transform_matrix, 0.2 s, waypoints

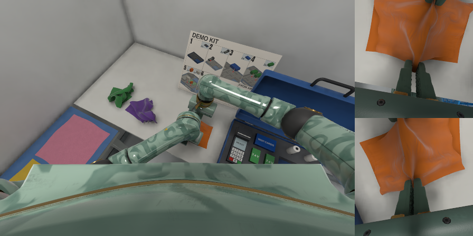R 397 -100 69, -15 8 -98, 46 89 0, 3. L 302 -46 69, 16 -7 -99, -45 -89 -1, 9. Base. Head 0 63. Camera 96 0 671, 45 0 -89, 0 -100 0
right matrix: -0.876 0.456 -0.154 0.397 0.450 0.890 0.079 -0.100 0.173 0.000 -0.985 0.069; gripper: 0.003
left matrix: 0.877 -0.453 0.159 0.302 -0.449 -0.891 -0.065 -0.046 0.171 -0.014 -0.985 0.069; gripper: 0.009
base: 0.000 0.000 0.000
head: -0.001 1.100

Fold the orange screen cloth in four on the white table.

right matrix: -0.877 0.456 -0.154 0.397 0.449 0.890 0.079 -0.100 0.173 0.000 -0.985 0.069; gripper: 0.005
left matrix: 0.877 -0.453 0.159 0.303 -0.449 -0.891 -0.065 -0.046 0.171 -0.015 -0.985 0.069; gripper: 0.005
